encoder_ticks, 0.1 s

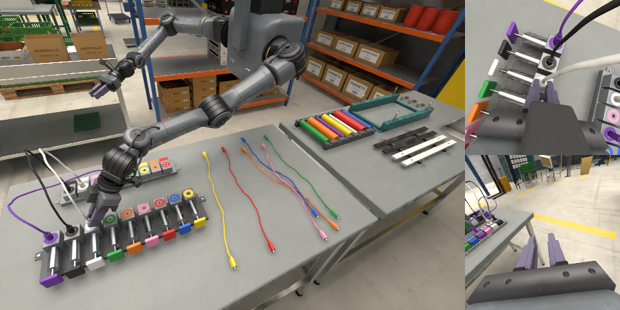R joints 87 63 -118 90 11 0 -92, 693 -322 170, 84 44 -33, 47 -89 0, 24. L joints 59 -6 27 39 32 -53 -46, 805 328 81, 57 5 -82, 8 -100 0, 14. Torso joints 447. Base. Camera 687 836 678, -44 -62 -65, -84 53 7
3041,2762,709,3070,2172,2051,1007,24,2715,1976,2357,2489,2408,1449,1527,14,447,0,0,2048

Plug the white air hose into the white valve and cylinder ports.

3044,2771,707,3079,2168,2050,1004,24,2708,1980,2355,2464,2415,1444,1531,0,445,0,0,2048
